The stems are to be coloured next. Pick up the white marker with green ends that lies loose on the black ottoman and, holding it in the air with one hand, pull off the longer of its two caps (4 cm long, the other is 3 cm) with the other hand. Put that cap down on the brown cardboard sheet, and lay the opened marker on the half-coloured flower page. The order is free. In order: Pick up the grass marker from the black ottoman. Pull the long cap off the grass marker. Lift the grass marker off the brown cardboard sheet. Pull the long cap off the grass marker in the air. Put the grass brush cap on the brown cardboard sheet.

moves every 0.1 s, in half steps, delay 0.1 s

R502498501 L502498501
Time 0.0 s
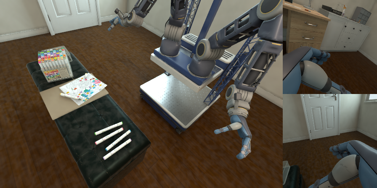C548 R460595484420560502497493600081t513490603i518589604m503590605r489590602e549507459 L591609298422537449444497583081t513510603i518411604m503411605r489410602e618520376

Lm500501500
Li498500500m500516499r500509501
Li496500500m500537488r500536496
Li496500500m501547468r502554473
Li497500500m502535463r502544457
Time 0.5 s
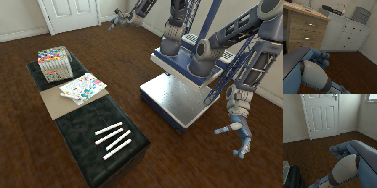C548 R461595484420560502497493600081t513490603i518589604m503590605r489590602e549506459 L591609298422537449444497583073t513510603i515411604m503438599r489434602e618520376

Lr502520462
hold
Lm500501494r500501494
Lm500500496r500500496
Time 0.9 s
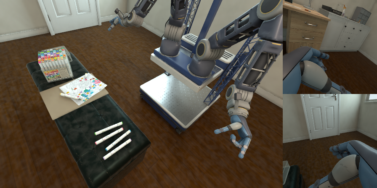C548 R461595484420560502497493600081t513490603i518589604m503590605r489590602e549506459 L591609298422537449444497583061t513511603i513411604m505464566r491467559e618520376

Lm500500497
Ri501500500r500491501
Rm501500500r500464495
Ri502500500m502500500r502446473
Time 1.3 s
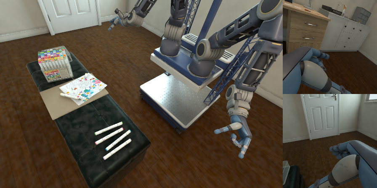C548 R461595484420560502497493600081t513490603i518589604m503590605r489584603e549506459 L591609298422537449444497583061t513511603i513411604m505464563r491467556e618520376

Rr502457456
Rr502481461
Rr501497479
hold
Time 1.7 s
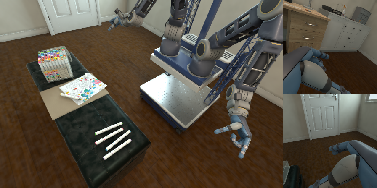C548 R461595484420560502497493600081t513490603i520589604m505590605r491534560e549506459 L591609298422537449444497583061t513511603i513411604m505464563r491467556e618520376

Rt500501500i500499500m500499500r500500497 Lt500499500i500501500
R500500500497502501500t500512501i500485501m500488500 L493500503t500488501i500511501
R501504498496508502500t500512501 L484504504501500498500t500488501i500515501
R501508494493514503500t500514501i500487500m500488500 L467512508505502496500t500486501i500515501
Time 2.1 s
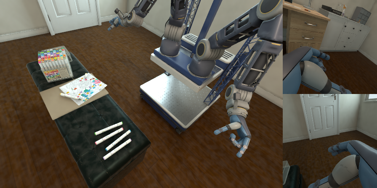C548 R460595483420560502499495600073t513496604i520580606m505583605r492534556e549507459 L590609298422537449444498583051t513504604i513418605m505464563r491467556e618520376

R502510489489522503500t500512500i500489500m500488500 L449518511506504494500t500488500i500513500
R503512488485528505500t500513500i500488500m500488500 L436524513507504492500t500487500i500513500
R503516488485532505500t500512500i500490500m500488500 L430526516508502491500t500492500i500507500
R502516485485532505500t500504500i500495500m500495500 L428526520508502491500t500489499i500510499m500500499r500499499
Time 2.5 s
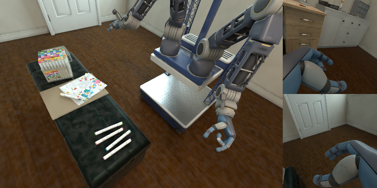C548 R461598481419558512517504598043t513511605i520565605m505568605r491534555e547509453 L578614300423543453446496584027t513489605i513436605m505464563r491467556e612521374

R502514485485532505500t500503500i500498500m500495500 L429526521507504492500t500498500i500502500
R502514485485532505500t500499500i500499500m500499500 L429526521507504492500t500498500
R501514487485534505500t500510498i500494499m500494498r500500499 L428526522508502491500t501493499i501509499
R501516487484534504500t500501500i500499500m500499500r501500500 L429526525508502491500t502479495i503521494m500500498r500500498
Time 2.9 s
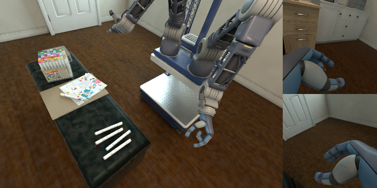C548 R461602478422557526541516590034t513515605i520561605m505563605r491534555e543512446 L562621305425551457448495585020t513484604i513439605m505464562r491466555e602523373

R502516485484532504500t501511498i500495499m500494499r500500499 L430526528507504492500t500493499i500506499m500499500r500501500
R501514487484532504500t500498501i500503501m500501501r500500501 L430526528505504491500t499506501i498490501m500500501
R499514486484532504500 L430526528505502491500i498485503
R499512486484532504500 L431526529505502491500r500500501
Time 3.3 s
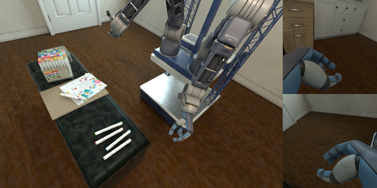C548 R461605475428558538561528574025t513521604i520559605m505559605r492534555e538516443 L546627311428558462449494586010t513477604i513445604m505463562r491467555e590525373

R499512486485532502500i500501500 L433528530505502491500
R499514486485532502500t500499500 L432526532502502492500
R498514485483532501500 L433526534502502492500
R498512485483532501500 L434526533504502493500
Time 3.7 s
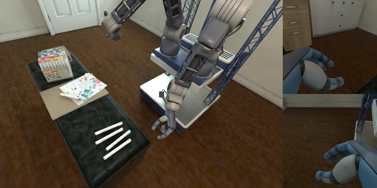C548 R461609472437562547576537553030t513518605i520561606m505561605r492534556e532519442 L531634318431564465450495587018t513482604i513439605m505464562r491467555e577530375

R498512485483532501500 L434528533504502493500
R498512485483532501500 L435528535502502492500
R498510485484532500500e476516497 L435528538502502492500
R496510484484532500500 L435528538502502492500
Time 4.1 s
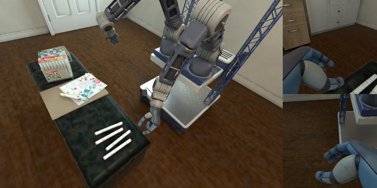C548 R461612468449568553586543527031t513518605i520561606m505561605r492534556e526521443 L516641326435568467451495587018t513482604i513439605m505464562r491467555e565535378

R495510485483532501500 L436528536501500494500
R495510485483532501500 L438530537501500494500
R495510485484532500500 L439530540500502493500
R493508484482532499500 L439530540500502493500
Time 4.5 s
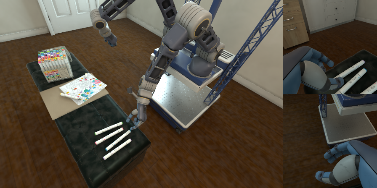C548 R460615464463575555589545499031t513518605i520561606m505561605r492534556e521525443 L502648334438572469452497587018t513482604i513439605m505464562r491467555e554541383

R493508484482532499500 L437530539501500494500
R492508486484532500500 L440528539500500496500
R492510486484532500500 L444528539499500495500e465540516
R493510484484532500500 L455522532
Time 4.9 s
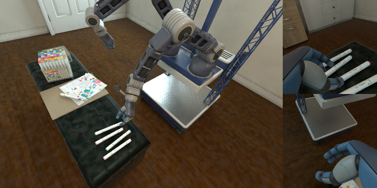C548 R459617461477582553586543471031t513518605i520561606m505561605r492534556e515527446 L488655343442575469452499588018t513482604i513439605m505464562r491467555e544550388

R492506486484530500500 L472514520499500497500
R493504491487524499500 L485506510
R497504493491516499500 L495500504
R499502497496508500500
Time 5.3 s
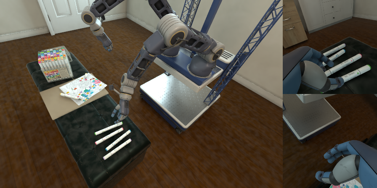C548 R457619458488587547578538450031t513518605i520561606m505561605r492534556e511529449 L482658346444576468452500588018t513482604i513439605m505464562r491467555e539555390

hold
R500498500
hold
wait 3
R503496502 L500496500
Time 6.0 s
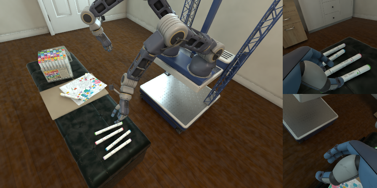C548 R457620457489588547577537448031t513518605i520561606m505561605r492534556e510530450 L482658347443576469452500588018t513482604i513439605m505464562r491467555e539555390

hold
L503496499
hold
hold
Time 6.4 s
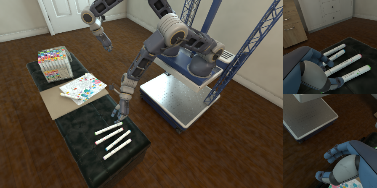C548 R457619457489588547577537448031t513518605i520561606m505561605r492534556e510529450 L482658346443576469452500588018t513482604i513439605m505464562r491467555e539555390

L495506497501500498500
L489514491502500497500
L481526484503500495500
L476536478504500493500
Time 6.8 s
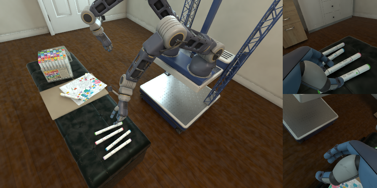C548 R457619457489588547577537448031t513518605i520561606m505561605r492534556e510529450 L481661345445578469452500588018t513482604i513439605m505464562r491467555e539557390

L479542480503500495500
L487540487502500497500
L494532494
L498524499
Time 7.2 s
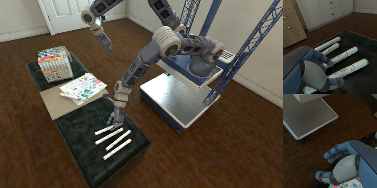C548 R457619457489588547577537448031t513518605i520561606m505561605r492534556e510529450 L477670341448580471452500587018t513482604i513439605m505464562r491467555e536567388

L500516500
L500508500
L500502500
hold
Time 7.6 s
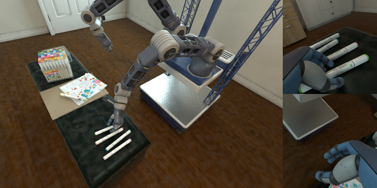C548 R457619457489588547577537448031t513518605i520561606m505561605r492534556e510529450 L476673341448580471452500588018t513482604i513439605m505464562r491467555e535571387

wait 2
Lt500495500i499504500
hold
Li500504500
Lt500496500i500504500
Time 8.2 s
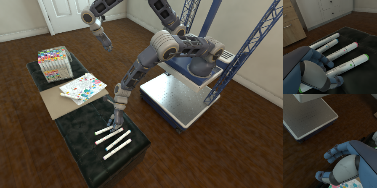C548 R457619457489588547577537448031t513518605i520561606m505561605r492534556e510529450 L476674341448580471452500588014t513479604i512441605m505464562r491467555e535571387

Li500504500
Lt500497500i500504500
Lt500497500i500504500
Lt500496500i501504500
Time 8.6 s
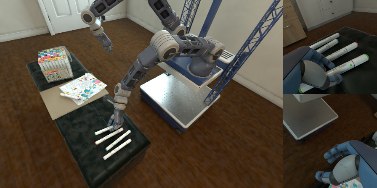C548 R457619457489588547577537448031t513518605i520561606m505561605r492534556e510529450 L476673341448580471452500588008t513475604i513446605m505464562r491467555e535571387

Lt500496500i501505500
Lt500499500i500501500
Lt500495498i500505498m500500499r500500499
Lt501490496i501510496m500500497r500500497
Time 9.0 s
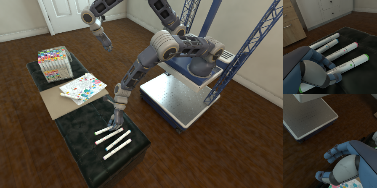C548 R457619457489588547577537448031t513518605i520561606m505561605r492534556e510529450 L476673341448580471452500588005t513474605i513448606m505464562r491467555e535571387

Lt501488496i502512496
Lm500500497
Lm500500497r500500498
Lr500500498
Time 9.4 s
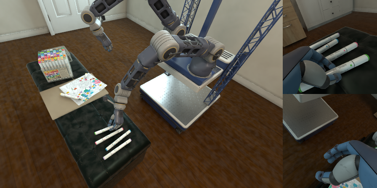C548 R457619457489588547577537448031t513518605i520561606m505561605r492534556e510529450 L476674341448580471452500588004t513473604i513450605m505463559r491467553e535571387

Lm500500497r500500498
Lr500500498
hold
R501498498500502500500 L502494501m500500498r500499498
R498500496496506500500 L502486501
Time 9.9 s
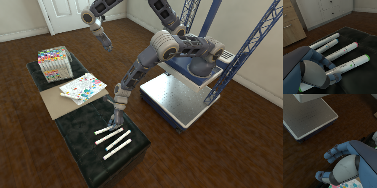C548 R457619457489588547577537448031t513518605i520561606m505561605r492534556e510529450 L476673341448580471452500588004t513473604i513450605m505463555r491466550e535571387

R495504492491514499500 L502474501
R491506488489522498500e485512502 L501460503500502500500m500499498r500499499
R489506484486528496500e481516505 L494456510499508502500
R489508484483530497500 L486458524496518502500
